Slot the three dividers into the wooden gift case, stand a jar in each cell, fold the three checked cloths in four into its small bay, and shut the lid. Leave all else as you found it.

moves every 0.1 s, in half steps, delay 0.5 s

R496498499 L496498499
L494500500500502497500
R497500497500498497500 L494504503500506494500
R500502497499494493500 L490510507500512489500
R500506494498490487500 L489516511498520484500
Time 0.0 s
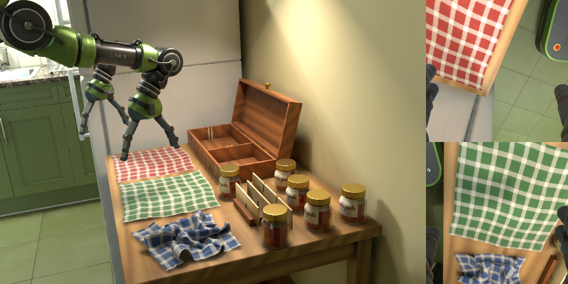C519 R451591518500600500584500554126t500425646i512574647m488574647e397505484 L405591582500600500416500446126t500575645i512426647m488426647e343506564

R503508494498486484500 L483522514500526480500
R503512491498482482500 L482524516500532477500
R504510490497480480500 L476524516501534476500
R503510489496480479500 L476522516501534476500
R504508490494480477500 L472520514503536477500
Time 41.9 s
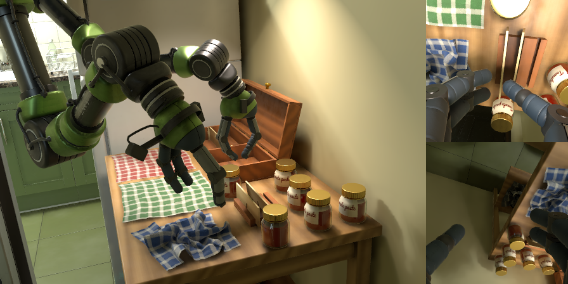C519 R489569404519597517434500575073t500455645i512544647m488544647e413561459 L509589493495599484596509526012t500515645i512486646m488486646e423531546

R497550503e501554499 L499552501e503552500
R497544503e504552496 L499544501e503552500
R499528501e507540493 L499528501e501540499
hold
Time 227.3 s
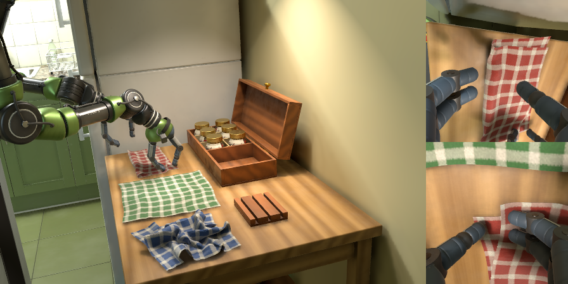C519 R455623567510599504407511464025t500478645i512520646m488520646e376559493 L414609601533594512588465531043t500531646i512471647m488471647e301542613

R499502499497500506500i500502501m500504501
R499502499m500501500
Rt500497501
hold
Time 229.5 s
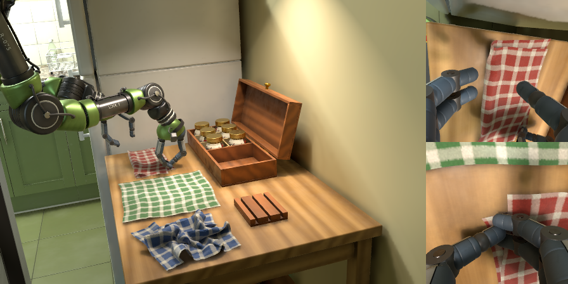C519 R457624568489599497404488473000t500501638i512504642m488504642e387557503 L415609601533594512588465531043t500531646i512471647m488471647e301542613

Rt500502500i500496499m500497499
R500496500t500491505i500504503m500504503
R499492499i500504502
R499486499t500485503i500512502m500512502
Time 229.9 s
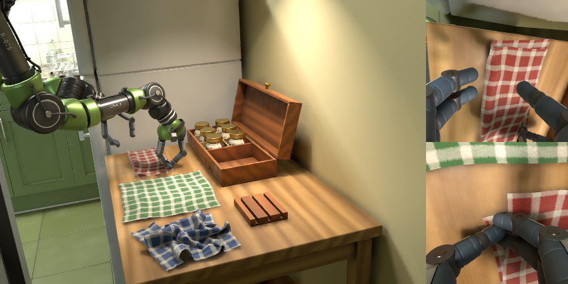C519 R457624569488599497404488474000t500498640i512505644m488505644e387557504 L415609601533594512588465531043t500531646i512471647m488471647e301542613

R499484499t500487501
R500480497t500492500m500507500 L500500497500498500500i500499500m500499500
R500482492t500492500i500509500m500508500 L501500496499494501500
R501478482t500494500m500507500 L507500493497486503500t500501500i500498500m500498500
R502470472t500491500i500510500m500510500 L514500489496476504500
R502464460t500494500i500506500m500507500 L521500484494468506500t500502500i500498500m500498500
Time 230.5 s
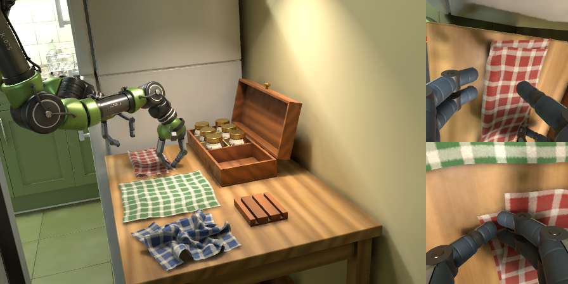C519 R457623569488599497404488474005t500489645i512510646m488510647e387557504 L415609601533594512588465531043t500531646i512471647m488471647e301542613

R502460449501502499500t500494500i500507500m500507500 L525502483493462507500
R502464432501506496500t500494500i500506500m500506500 L527502481492460509500t500502500i500498500m500498500
R500472417501510493500i500505500m500505500 L525500480493458510500t500502500
R496480404501512490500t500495500i500505500m500505500 L525500480493458510500t500502500i500498500m500498500
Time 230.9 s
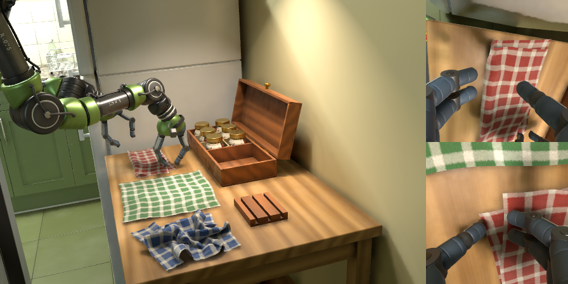C519 R458620568488599497404488474026t500477645i512521647m488520647e387557503 L415609601532594512588466534044t500531646i512470647m488470647e302542614

R496484395501514487500i500504500m500504500 L524500481494458509500t500502500
R494488391501514487500t500495500i500505500m500505500 L524502481493458507500t500502500i500498500m500498500
R496488390501516487500 L524502481493460507500
R496490390501516487500t500495500i500505500m500505500 L525502483492460509500t500502500i500498500m500498500
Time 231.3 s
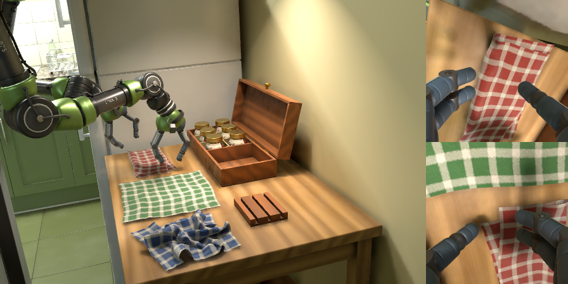C519 R458614560489599497404489475042t500470646i512529647m488529647e384558499 L419609599526596514580471552047t500533646i512468647m488468647e312548615

R496490390500516486500t500497500 L525502483492460509500i500498500m500498500
R496490393500516486500t500497500i500503500m500503500 L527502484492458509500t500502500i500498500m500498500
R496490398500514486500 L524502484493458507500
R495492414500512489500 L521502487492458506500t500502500i500498500m500498500
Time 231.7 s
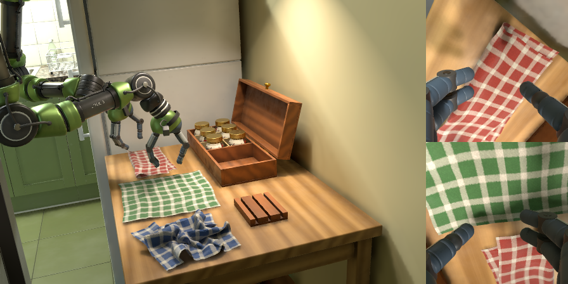C519 R458611544495600499402495482053t500465646i512534647m488534647e374560490 L423610596517597515567477571051t500535645i512467647m488467647e323553611

R495494434500510492500 L518504487490458504500
R497496458 L517506488490458502500t500502500i500498500m500498500
R498496479500504497500 L515508490490458502500t500501500
L515506490490460502500t500501500i500498500m500498500
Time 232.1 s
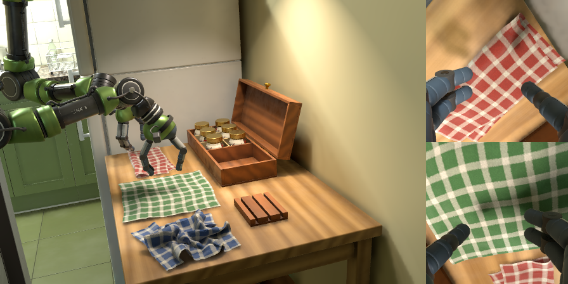C519 R458609526503600500400503491061t500460645i512538647m488539647e363559483 L427610593510599514550483585055t500536645i512465647m488465647e334557606

L515506490490460502500t500501500
L514506491490458502500t500502500i500498500
L515508490492458500500m500499500
L513508490492460500500m500499500
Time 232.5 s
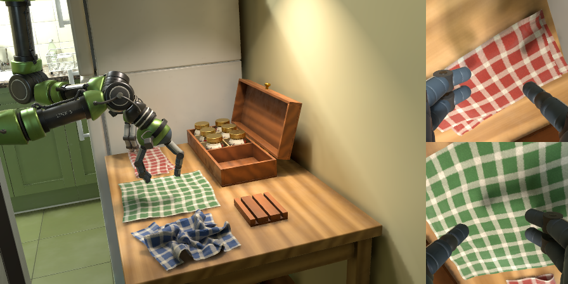C519 R458608514508600500400508497063t500459645i512539647m488539647e355558482 L430611591504599510528489595058t500538645i512463647m488463647e343559601

L513508490492460500500
L511512491492466500500
L508516494493474501500
L506522497496482501500
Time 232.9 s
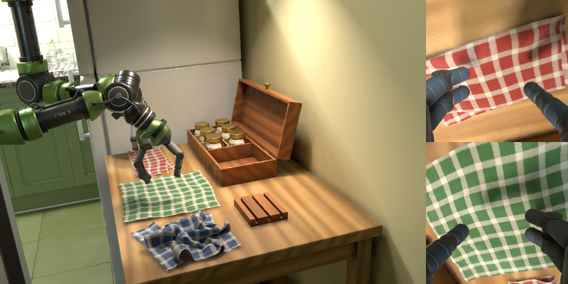C519 R458608513508600500400508498063t500459645i512539647m488539647e355558482 L433613589502600505505495600061t500539645i512461647m488462647e350560598

L501528499
L499528499
L497522500
L499514499
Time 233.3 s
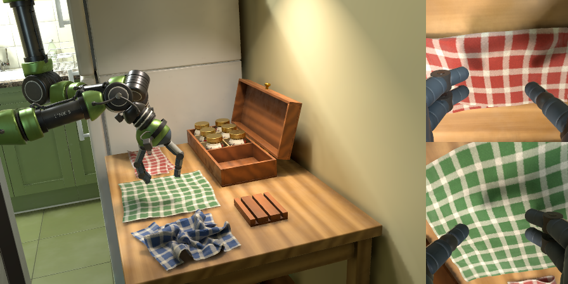C519 R458608513508600500400508498063t500459645i512539647m488539647e355558482 L435614587501600501483500598063t500540645i512461647m488461647e356560596

hold
hold
hold
hold
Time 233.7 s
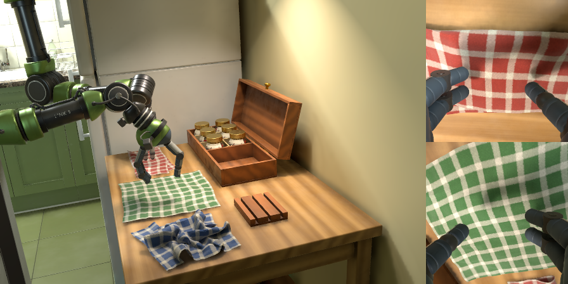C519 R458608513508600500400508498063t500459645i512539647m488539647e355558482 L436618587500600499475501597063t500540645i512461647m488461647e358560596

hold
hold
R497498500
hold
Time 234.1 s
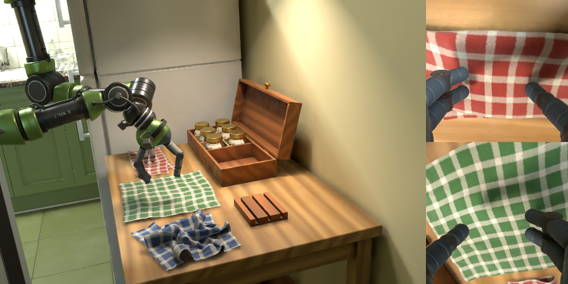C519 R458608513508600500400508498063t500459645i512539647m488539647e355558482 L436620587500600499475501597063t500540645i512461647m488461647e358560596

hold
L499502501
L499506501
L499512501499500499500
L499514501
L499514501
L499512501
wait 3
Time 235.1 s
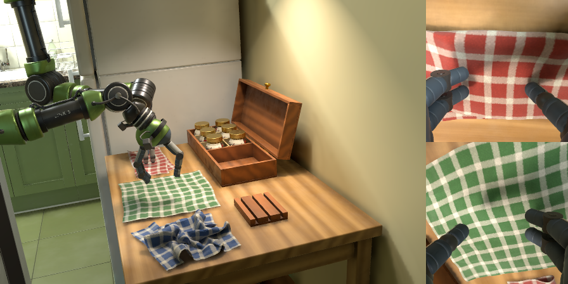C519 R457608513508600500400508498063t500459645i512539647m488539647e355558481 L436621587500600499475501597063t500540645i512461647m488461647e358560596

Lt500496500i500503500m500503500
Lt500486498i500510499m500510499
Lt500475495i500519497m500519497
L497502500t500468490i500526494m500526494
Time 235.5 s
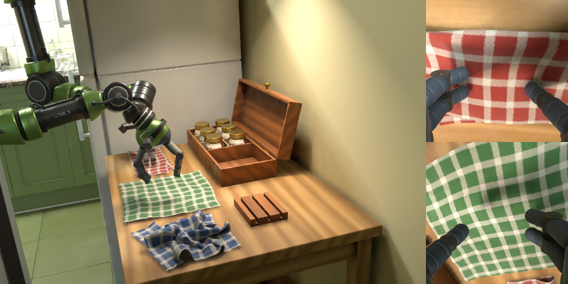C519 R457608513508600500400508498063t500459645i512539647m488539647e355558481 L436623587500600498475502597062t500540645i512461647m488461647e358560596

Lt500475491i500523494m500523494
Lt500487496i500514497m500514497
L497498500499502499500t500501502i500501501m500501501
Lt500513507i500491504m500491504
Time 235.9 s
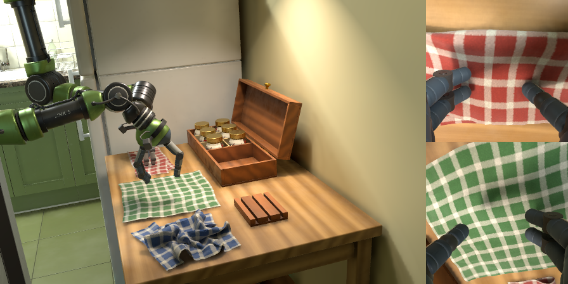C519 R457608513508600500400508498063t500459645i512539647m488539647e355558481 L436623587500600499475501597050t500533644i512466646m488466646e358560596

Lt500520508i500486505m500485505
Lt500515506i500490504m500490504
Lt500508503
Lm500498501
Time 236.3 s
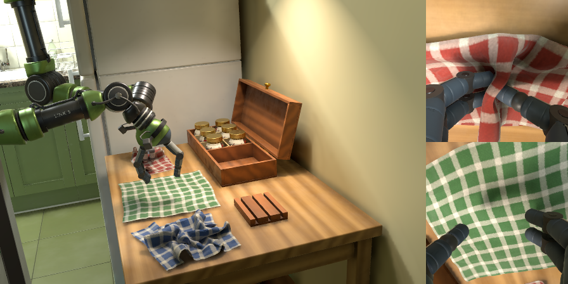C519 R457608513508600500400508498063t500459645i512539647m488539647e355558481 L436624587500600498475502597000t500506637i512489641m488489641e358560596

Lt500503501
Li500498500
L499502501t500503501m500498500
hold
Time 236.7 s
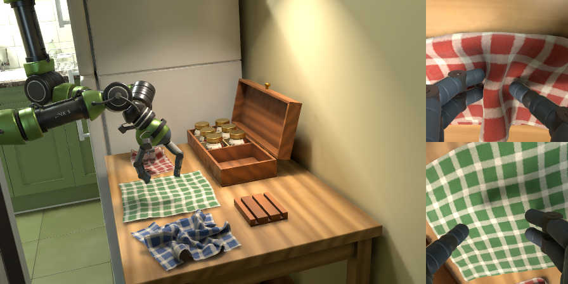C519 R457608513508600500400508498063t500459645i512539647m488539647e355558481 L436623587501600498476503597028t500523645i512478646m488477646e358560596

hold
Lt500504501
Li500501500m500501500
Lt500508501i500497500m500497500
Lt500509501
Lt500512501i500494500m500494500
L497502500t500511501
Lt500513501i500493500m500494500
Lt500511500i500495500
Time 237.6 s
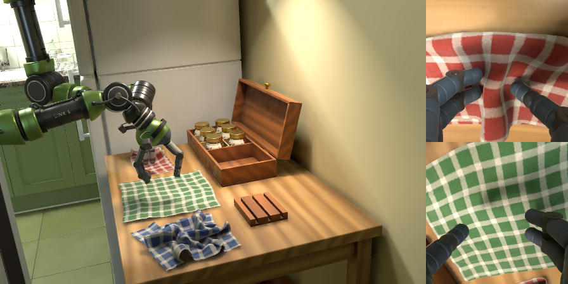C519 R457608513508600500400508498063t500459645i512539647m488539647e355558481 L436623587501600498476502597031t500524645i512476646m488475646e358560596

Lt500513500i500493500m500493500
L496502501500500500500m500495500
Lt500510499i500494500m500494500
hold
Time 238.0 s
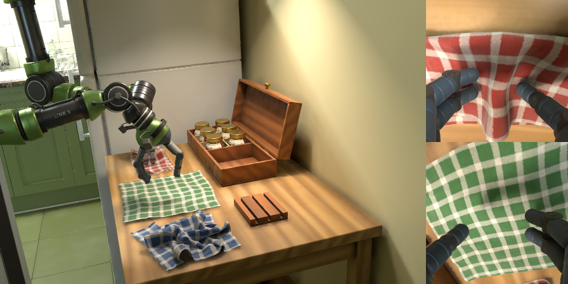C519 R457608513508600500400508498063t500459645i512539647m488539647e355558481 L437623587501600498476502597044t500532645i512471646m488471647e358560596

L499498501i500496500m500496500
L499494501t500502500m500496500
L499488501i500496500m500496500
L497482500501498501500t500495501
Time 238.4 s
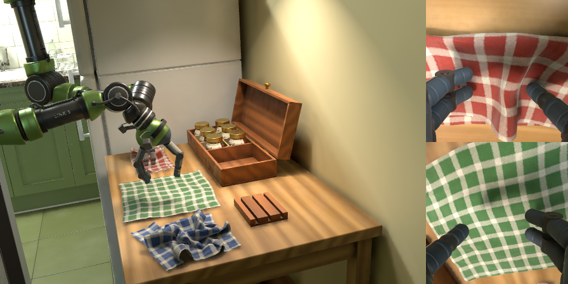C519 R457608513508600500400508498063t500459645i512539647m488539647e355558481 L436623587501600498476502597062t500543646i512464646m488464647e358560596

L494480497i500497500m500498500
L489480494
L477484492t500499500i500498500m500498500
L466488489
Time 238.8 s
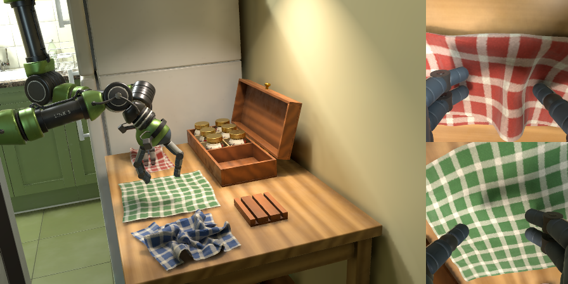C519 R457608513508600500400508498063t500459645i512539647m488539647e355558481 L436623587501600498476502597072t500550645i512460646m488460646e358560596

L457492486t500501500i500498500m500498500
L455494484
L459498485
L467502488
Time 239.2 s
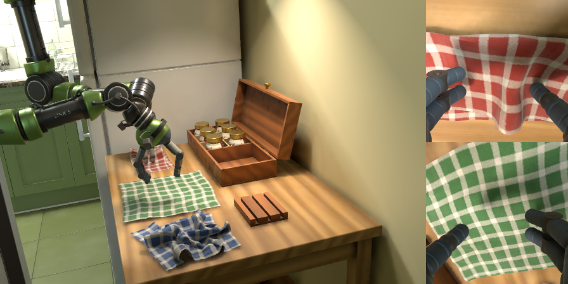C519 R457608513508600500400508498063t500459645i512539647m488539647e355558481 L436620587500600499475501597071t500545646i512457646m488458646e358560596

L479508493
L489514497
L494518500
L497522500
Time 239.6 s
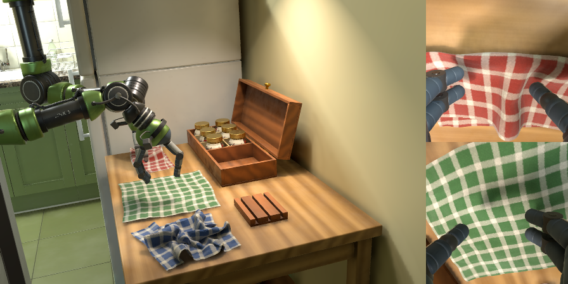C519 R457608513508600500400508498063t500459645i512539647m488539647e355558481 L430619585500600499475501597073t500546646i512455646m488456646e353560597

L497520500
L499516499
L499510499
hold
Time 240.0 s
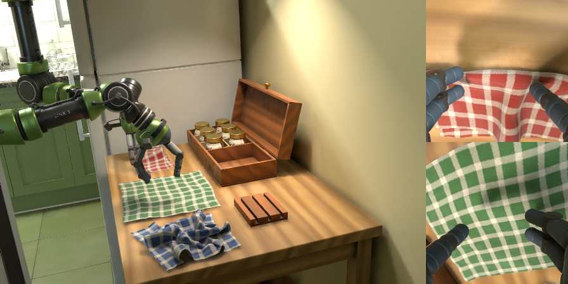C519 R457608513508600500400508498063t500459645i512539647m488539647e355558482 L426620583500600499475501597073t500546646i512455646m488456646e350560599

hold
Lt500497500i500503500m500502500
Lt500491500i500507500m500507500
Lt500481498i500514499m500514499
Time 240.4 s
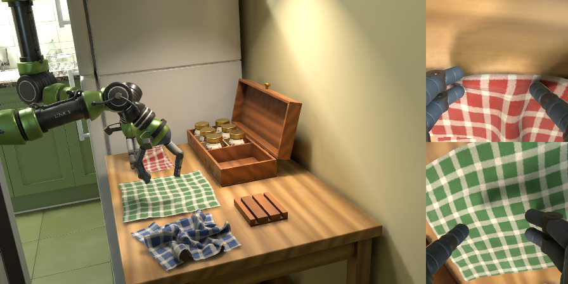C519 R457608513508600500400508498063t500459645i512539647m488539647e355558481 L426623583500600499475501597073t500546646i512455646m488456646e350560598

Lt500475496i500518498m500519498
Lt500481497
Li500510499m500511499
Lt500497500
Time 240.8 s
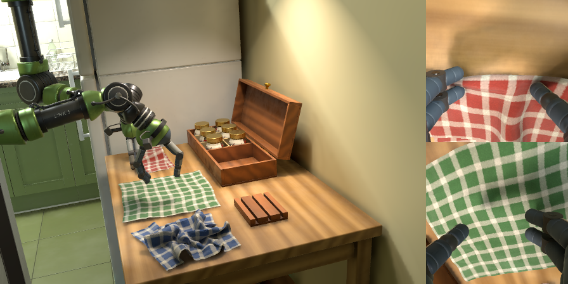C519 R457608513508600500400508498063t500459645i512539647m488539647e355558481 L426623583500600499475501597073t500546645i512456646m488456646e350560598

Lt500503502i500500501m500500501
Lt500508503i500495502m500496502
Lt500513503i500490502m500490502
Lt500510502i500494501m500493501
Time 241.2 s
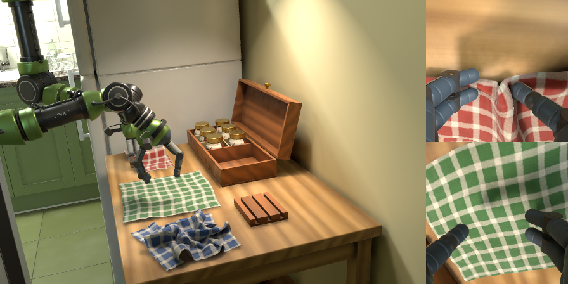C519 R457608513508600500400508498063t500459645i512539647m488539647e355558482 L426624583500600499475501597032t500523642i512474645m488473645e350560598

Lt500509502m500494501
Lt500504502i500502500m500499501
L499504501499500499500t500498500i500504499m500503500
Lt500489497i500509498m500509498
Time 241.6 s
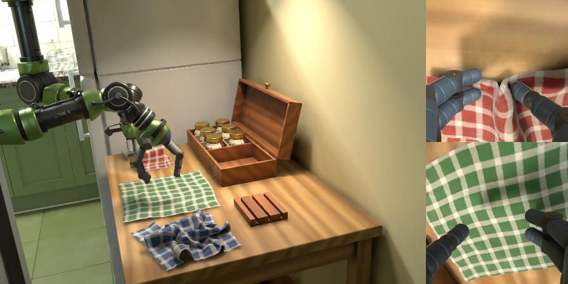C519 R457608513508600500400508498063t500459645i512539647m488539647e355558481 L426623583500600499475501597033t500524644i512473646m488474646e350560598

Lt500478493i500516496m500517496
L499504501497500500500t500471489i500522494m500523493
Lt500480493i500516496m500517496
Lt500494499i500508499m500508499
Lt500504505i500500502m500501502
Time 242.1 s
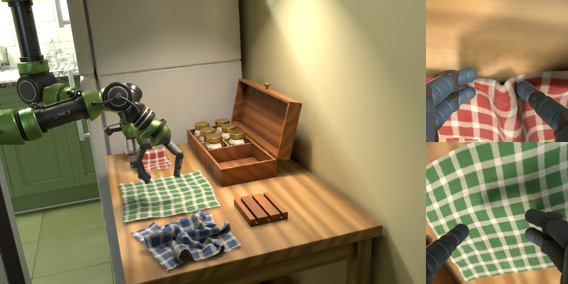C519 R457608513508600500400508498063t500459645i512539647m488539647e355558481 L426623583500600499475501597043t500530645i512470646m488469647e350560598

Lt500506505i500497503m500499502
Lt500506505i500496503m500498502
Lm500498502
Lt500504502i500497501
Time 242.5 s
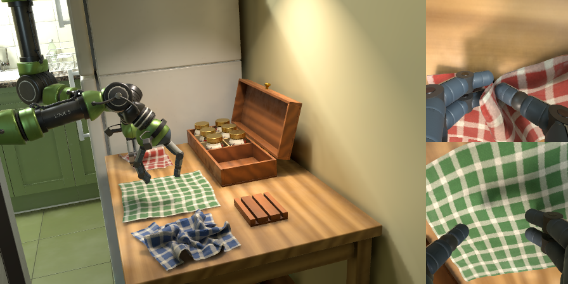C519 R458608513508600500400508498063t500459645i512539647m488539647e355558482 L426624583500600498475502597000t500504637i512489642m488489642e350560599

Lt500503502i500498501m500498501
Lt500503502m500498501
L497500500499500499500t500505502i500498501m500497501
L497502500496500499500t500500502i500503501m500502501
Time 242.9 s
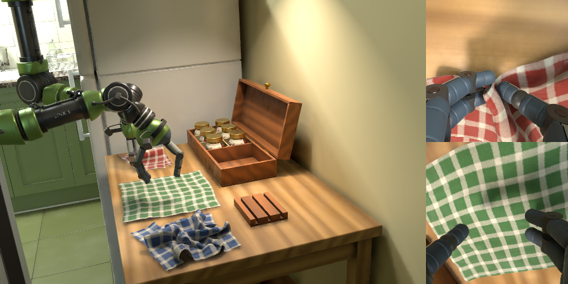C519 R457608513508600500400508498063t500459645i512539647m488539647e355558482 L426624583500600498475502597004t500510642i512488645m488488644e350560599

L497502500491500497500m500502501
L497500503490500499500t500499502m500503501
L497494500t500498501i500505500m500504500
L497486500t500497501i500505500m500504500
L499476499t500496500i500505500m500505500
L499468499t500495500i500505500m500505500
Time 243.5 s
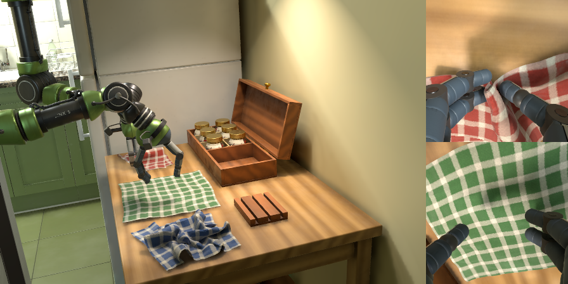C519 R457608513508600500400508498063t500459645i512539647m488539647e355558481 L426623583501600497475503597008t500511644i512486646m488487646e350560599

L497464500t500495500i500506500m500505500
L497466500t500495500i500506500m500506500
L499470501499502499500t500494499m500507499
L499478501t500493497i500505498m500507497
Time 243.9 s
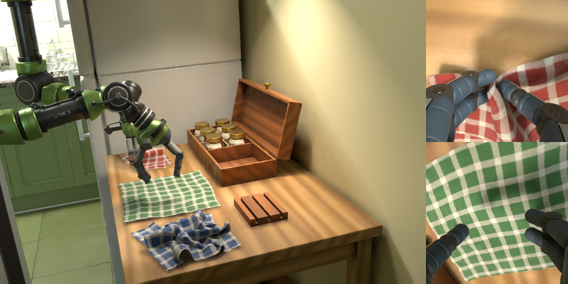C519 R457608513508600500400508498063t500459645i512539647m488539647e355558482 L426623583501600493475507597002t500509645i512491647m488491646e348560599

Lt500481490i500514493m500517492
Lt500471481i500522487m500525486
Lt500469478i500524485m500528484
Lt500470479i500522486
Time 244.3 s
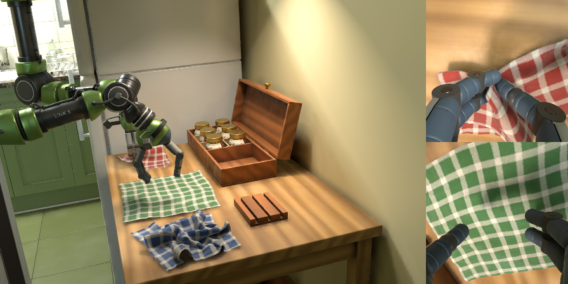C519 R457608513508600500400508498063t500459645i512539647m488539647e355558481 L426617583501600493475507597000t500506647i512496647m488492648e348560599

Li500520487
Li500520488
hold
L499500501501504499500
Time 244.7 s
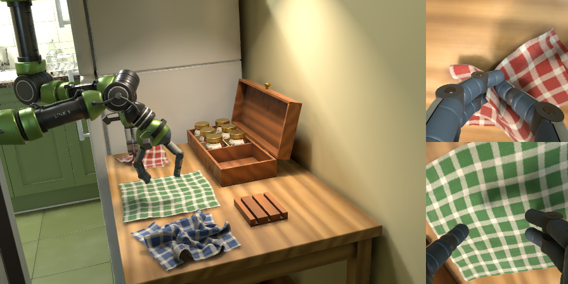C519 R457608513508600500400508498063t500459645i512539647m488539647e355558481 L426615583502600492476508597000t500504646i512500646m488493648e347559599

L500500503501510499500
L499500504503518500500
L499500507503524500500
L497502509503528500500
L497502509503530500500
L497502509503530500500
L497502509501530499500
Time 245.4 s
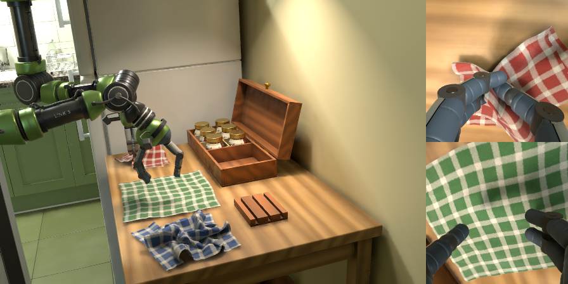C519 R457608513508600500400508498063t500459645i512539647m488539647e355558481 L426615584502600492478508597000t500503645i512502645m488492648e347559599

L499502507501530499500
L499502507501530499500
L499504507503530500500
L497504506503530500500
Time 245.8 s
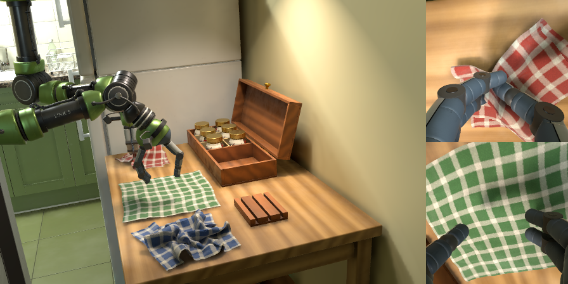C519 R457608513508600500400508498063t500459645i512539647m488539647e355558482 L426615585501600494492506599000t500503645i512502645m488492648e346559600

L497506506501530499500
L497508506501532499500
L497508506501532499500
L499508504501530499500
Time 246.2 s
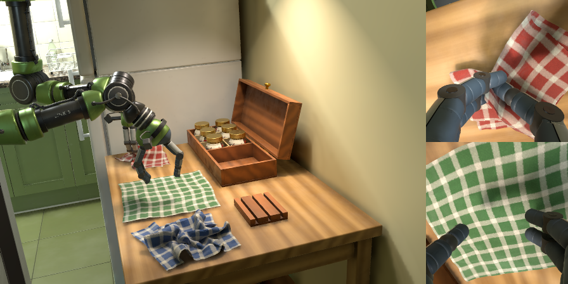C519 R457608513508600500400508498063t500459645i512539647m488539647e355558482 L426616586500600495509505599000t500503645i512502645m488492648e343559601

L499508504501530499500
L499508504501530499500
L499506504501526499500
L497504503501520499500t500471481
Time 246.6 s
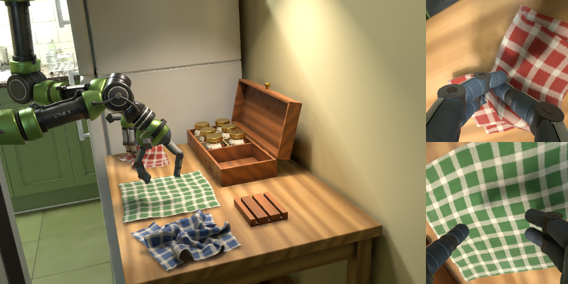C519 R457608513508600500400508498063t500459645i512539647m488539647e355558482 L426617587499600496526504596000t500503645i512502645m488492648e340559602

L499502501500512500500
hold
hold
hold
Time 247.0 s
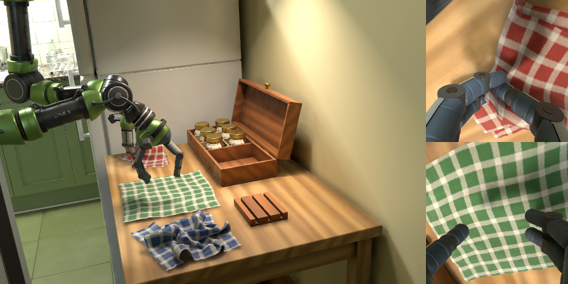C519 R457608513508600500400508498063t500459645i512539647m488539647e355558482 L426618588499600497543503590000t500503645i512502645m488492648e338558603

L497500506500494500500
L496502510500486500500
L495504514500480500500
L494504511500480500500t500472481i500519488m500528485
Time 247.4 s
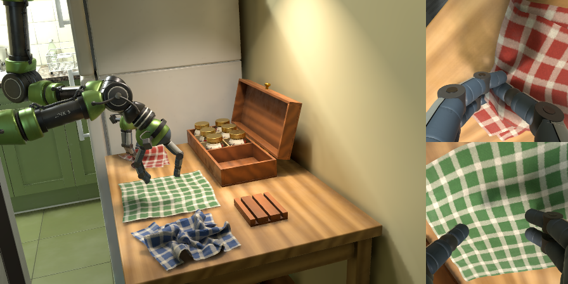C519 R457608513508600500400508498063t500459645i512539647m488539647e355558482 L426619588499600497551503586000t500503645i512502645m488492648e336558603

L494502509500486500500t500481488i500511493m500519490
Lt500500497i500494499m500503496
Lt500514500i500484501m500491498
L499500501t500517501i500483501m500489499
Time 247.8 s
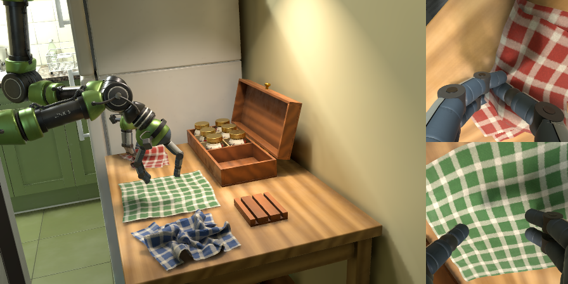C519 R457608513508600500400508498063t500459645i512539647m488539647e355558481 L425619589498600497547503588000t500503645i512502645m488492648e336558603

Lt500517502m500488500
Lt500507501m500494500
Lt500501500m500499500
Lt500503500i500494500m500496500
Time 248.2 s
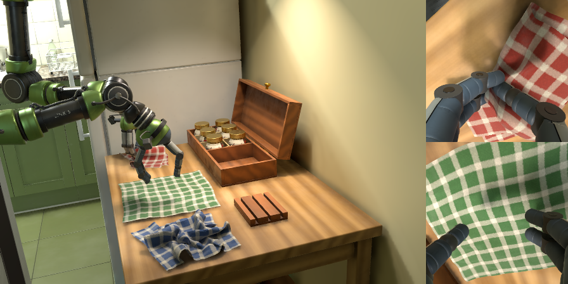C519 R457608513508600500400508498063t500459645i512539647m488539647e355558481 L425620591499600497540503591000t500504644i512498645m488492647e336558603

Lt500509500i500489500m500491500
Lt500508500
hold
Lt500502500
hold
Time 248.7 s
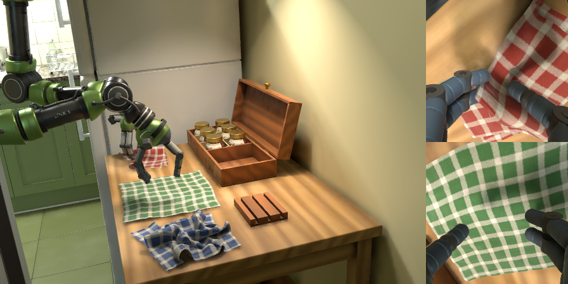C519 R457608513508600500400508498063t500459645i512539647m488539647e355558481 L425620591499600497540503592021t500520645i512483646m488481646e336558603

L499498499t500504500i500496500m500496500
L499496499501496499500t500505500i500495500m500495500
L499492499501494499500t500504500i500496500
L499484499501490499500t500508500i500493500m500492500
